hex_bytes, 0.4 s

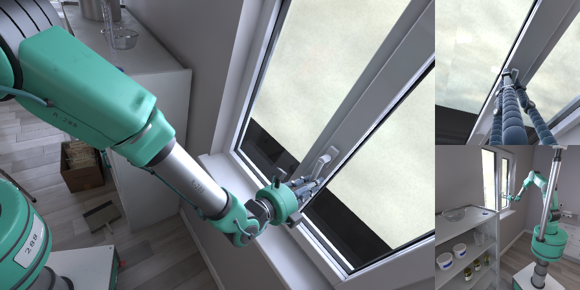R 386 468 389, 86 0 52, -19 93 31, 26. Camera 1803, 12 68 73, 98 -18 0

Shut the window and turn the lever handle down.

7698417FD80780795AFF1
